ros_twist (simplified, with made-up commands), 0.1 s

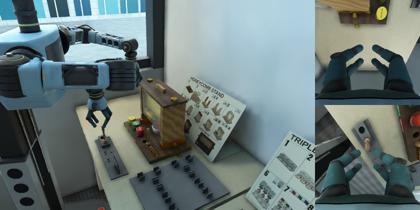R 224 71 154, 0 0 -100, 98 -20 0, 28, tips 18 -22 131, 19 22 131, -19 22 131, -19 -22 131. L 393 349 221, 0 0 -100, -95 -32 0, 19, tips 19 18 131, 19 -17 131, -19 -17 131, -19 18 131. Base. Camera 360 -822 717, 13 87 -48, 99 -15 0

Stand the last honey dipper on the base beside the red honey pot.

right_twist: {linear: {x: 0.009, y: 0.008, z: -0.105}, angular: {x: 0.00, y: 0.00, z: 0.00}}
right_gripper: {position: 0.028}
right_thumb: {thumb_x: 0.000, thumb_y: 0.000, thumb_z: 0.000}
right_index: {index_x: 0.000, index_y: 0.000, index_z: 0.000}
right_middle: {middle_x: 0.000, middle_y: 0.000, middle_z: 0.000}
right_ring: {ring_x: 0.000, ring_y: 0.000, ring_z: 0.000}
left_twist: {linear: {x: 0.000, y: 0.000, z: 0.000}, angular: {x: 0.00, y: 0.00, z: 0.00}}
left_gripper: {position: 0.019}
left_thumb: {thumb_x: 0.000, thumb_y: 0.000, thumb_z: 0.000}
left_index: {index_x: 0.000, index_y: 0.000, index_z: 0.000}
left_middle: {middle_x: 0.000, middle_y: 0.000, middle_z: 0.000}
left_ring: {ring_x: 0.000, ring_y: 0.000, ring_z: 0.000}
cmd_vel: {linear: {x: 0.000, y: 0.000}, angular: {z: 0.00}}
